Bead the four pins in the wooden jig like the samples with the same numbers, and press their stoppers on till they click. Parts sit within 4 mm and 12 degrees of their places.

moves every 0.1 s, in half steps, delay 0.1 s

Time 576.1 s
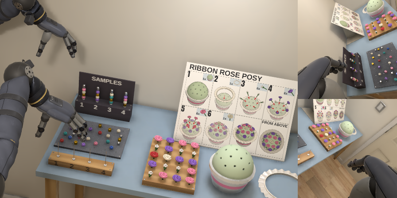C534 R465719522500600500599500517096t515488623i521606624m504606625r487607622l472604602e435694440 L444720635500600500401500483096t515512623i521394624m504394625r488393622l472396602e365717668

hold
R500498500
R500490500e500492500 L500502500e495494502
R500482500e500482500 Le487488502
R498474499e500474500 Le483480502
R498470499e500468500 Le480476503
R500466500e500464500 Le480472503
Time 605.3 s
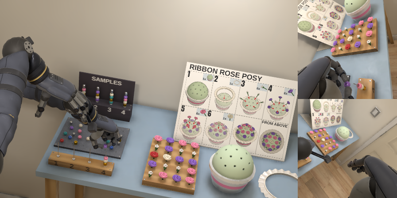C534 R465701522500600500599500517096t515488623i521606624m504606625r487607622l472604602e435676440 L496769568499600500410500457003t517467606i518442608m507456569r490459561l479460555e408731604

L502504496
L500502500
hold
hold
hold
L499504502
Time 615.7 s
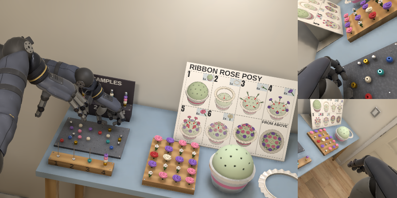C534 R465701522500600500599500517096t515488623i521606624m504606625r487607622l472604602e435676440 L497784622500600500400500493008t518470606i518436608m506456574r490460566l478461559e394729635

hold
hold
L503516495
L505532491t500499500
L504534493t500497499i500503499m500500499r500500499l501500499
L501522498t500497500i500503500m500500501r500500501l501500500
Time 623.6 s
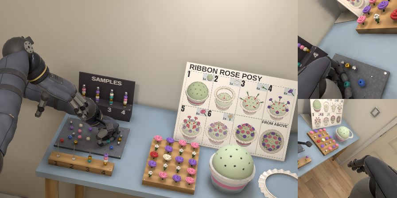C534 R465701522500600500599500517096t515488623i521606624m504606625r487607622l472604602e435676440 L497791604500600500431500427003t517467606i519441607m506457572r490459564l478461558e403735612

L499496502l500499498
L499480502500504500500i500502500m500500498
L497462496500506500500m500499498
L492446477500508500500
L483438456500508500500t500498500i500503499r499499499
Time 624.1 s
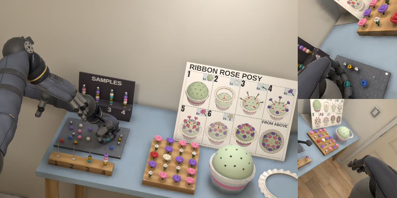C534 R465701522500600500599500517096t515488623i521606624m504606625r487607622l472604602e435676440 L496786603500600500429500429003t517466606i518441608m506456568r490459561l478460555e402734614

L474440438500510500500
L469446427500510500500
L468452421499510502500e505500487
L469456419499510502500e508498481
L469470422500510500500e505502478
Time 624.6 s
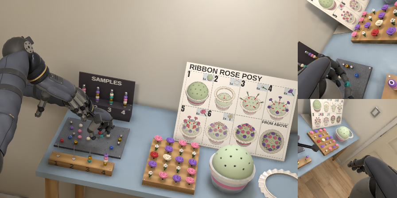C534 R465701522500600500599500517096t515488623i521606624m504606625r487607622l472604602e435676440 L489771585500600500423500436003t517467607i518442607m506456568r490458561l478460555e402735612

L470488429500510500500
L478502447501508503500
L487506466499506502500
L493506483500504500500
L498504495
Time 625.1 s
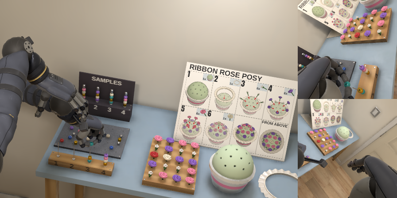C534 R465701522500600500599500517096t515488623i521606624m504606625r487607622l472604602e435676440 L483769570500600500419500442003t517467607i518442607m506456568r490458561l478460555e402737608

L500502500
hold
hold
L500504500
L499510502
L499514502
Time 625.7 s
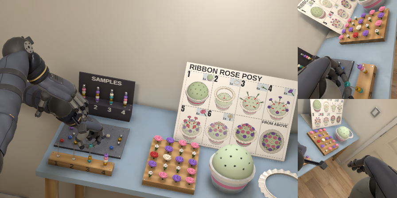C534 R465701522500600500599500517096t515488623i521606624m504606625r487607622l472604602e435676440 L483770570500600500418500442003t517467607i518442607m506456568r490458561l478460555e402737608

L500518500
L500534500
L498546499t500498499i500502499
L498536499t500499500i500501500
L500518500t500501500i500499500
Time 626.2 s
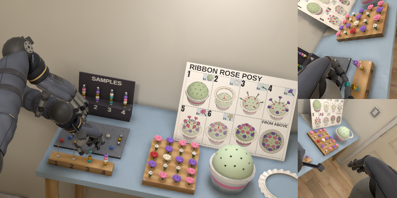C534 R465701522500600500599500517096t515488623i521606624m504606625r487607622l472604602e435676440 L483778570500600500418500442003t517467606i518442607m506456568r490458561l478460555e399740607

Lt500503501i500498500
L500502500i500498500
Lt500502500
Lt500500499i499498500m500500502r500500502l500500501
L500496500t500501499i499496500m500501504l500500502
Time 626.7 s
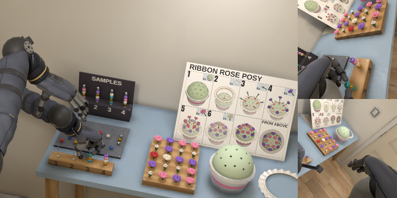C534 R465701522500600500599500517096t515488623i521606624m504606625r487607622l472604602e435676440 L483780570500600500418500442007t517470607i518439608m506456568r490459561l478460555e399740607

L500478500500496500500m500501505
L499456502500490500500m500500502r500500502l500500502
L496442516500486500500m500500502r500500502
L494442536500484500500m500500502e512484520
L490472565500482500500r500500502l501500501e497492539
